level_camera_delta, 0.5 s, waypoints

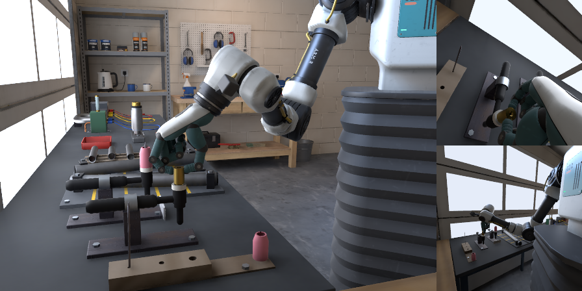R -74 191 640, 1 100 -2, -100 1 -7, 7, tips 18 31 106, 18 61 108, 7 45 63, -10 43 56, -22 41 51. Base. Camera 320, 0 20 98, 100 0 0

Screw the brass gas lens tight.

R503500499502605500493t501509495i502488494m500500500r500500500l501499500 B500500500
